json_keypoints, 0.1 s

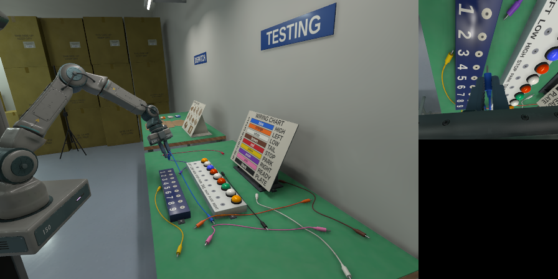R 502 353 144, 36 -30 -89, 82 55 14, 10. Base. Camera 718 -691 514, -1 96 -28, 100 -1 -6
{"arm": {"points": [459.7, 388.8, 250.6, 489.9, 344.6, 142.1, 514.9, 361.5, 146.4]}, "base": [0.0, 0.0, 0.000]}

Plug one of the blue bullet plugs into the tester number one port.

{"arm": {"points": [444.0, 436.6, 234.8, 485.7, 380.2, 136.9, 501.7, 392.2, 138.9]}}
